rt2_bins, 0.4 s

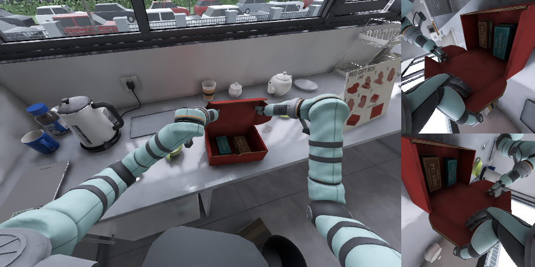R 601 -183 1040, 87 4 -49, -9 99 -10, 45, tips 11 10 104, 18 67 106, 4 67 105. L 540 58 1040, 78 40 -49, -41 91 9, 45, tips 11 -9 105, 18 -67 105, 3 -66 105. Base. Head 8 42. Camera 132 11 1382, 66 10 -75, 14 -99 -2

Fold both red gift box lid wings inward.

0 106 138 125 127 123 133 145 128 134 127 128 123 127 128 125 127 115 108 125 130 125 121 139 128 123 127 128 132 128 127 132 128 128 128 128 128 128
